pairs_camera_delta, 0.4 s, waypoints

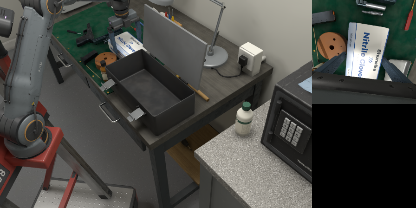R -141 -293 1529, 9 69 71, 82 -46 34, 128. Camera 948, -9 -69 -72

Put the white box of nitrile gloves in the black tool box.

position x=+2 y=+10 z=+12 grip=-4
